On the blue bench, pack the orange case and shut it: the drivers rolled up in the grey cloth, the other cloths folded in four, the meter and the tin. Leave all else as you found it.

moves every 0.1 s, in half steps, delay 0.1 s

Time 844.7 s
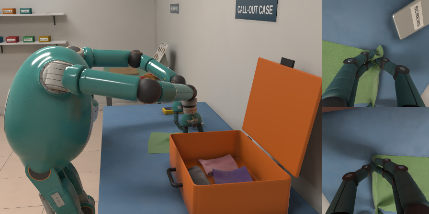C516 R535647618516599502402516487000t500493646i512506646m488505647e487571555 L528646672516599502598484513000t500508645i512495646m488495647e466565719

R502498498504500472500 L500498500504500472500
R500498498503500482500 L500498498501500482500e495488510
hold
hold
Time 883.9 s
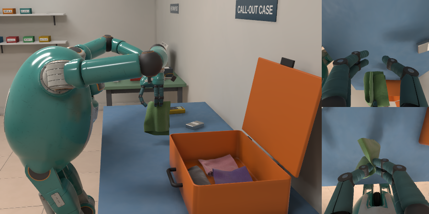C516 R496607641499600499513499401000t500488644i512501645m488501645e489549566 L485622696505594466599499513030t500524645i512477647m488477646e424549761

hold
hold
hold
hold
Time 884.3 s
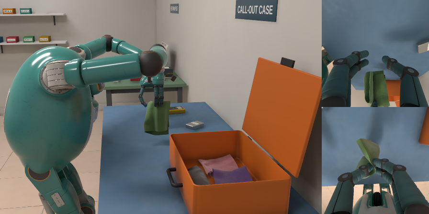C516 R495606641499600499513499401000t500488644i512501645m488501645e489549566 L485621696505594466599499513030t500524645i512477647m488477646e424549761

hold
hold
hold
hold
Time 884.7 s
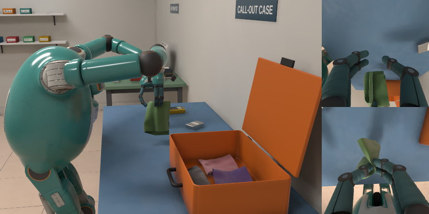C516 R496606641499600499513499401000t500488644i512501645m488501645e489549566 L485621696505594466599499513030t500524645i512477647m488477646e424549761

hold
hold
hold
hold
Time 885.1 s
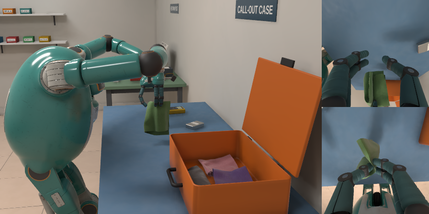C516 R496606641499600499513499401000t500488644i512501645m488501645e489549566 L485621696505594466599499513030t500524645i512477647m488477646e424549761

hold
hold
hold
B500497500
B500492500
